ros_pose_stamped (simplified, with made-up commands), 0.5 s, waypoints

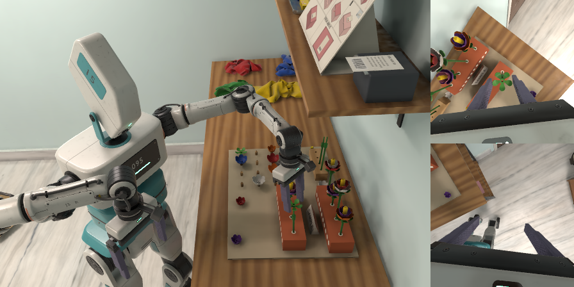R 384 -217 340, 0 0 -100, 0 -100 0, 128. L 580 260 215, 13 -3 -99, -19 -98 0, 56. Base. Camera 945 -559 1164, -50 61 -61, 80 59 -8
right_pose: {position: {x: 0.3837, y: -0.2172, z: 0.3405}, orientation: {x: 1.000, y: -0.001, z: 0.001, w: 0.000}}
right_gripper: {position: 0.1280}
left_pose: {position: {x: 0.5805, y: 0.2603, z: 0.2146}, orientation: {x: 0.993, y: -0.098, z: 0.066, w: 0.008}}
left_gripper: {position: 0.0562}
base: {forward: 0.0000, left: 0.0000, turn_left: 0.000}

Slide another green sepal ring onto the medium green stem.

right_pose: {position: {x: 0.3836, y: -0.2169, z: 0.3406}, orientation: {x: 1.000, y: -0.001, z: 0.000, w: 0.000}}
left_pose: {position: {x: 0.5814, y: 0.2607, z: 0.2106}, orientation: {x: 0.993, y: -0.098, z: 0.072, w: 0.004}}
left_gripper: {position: 0.0537}
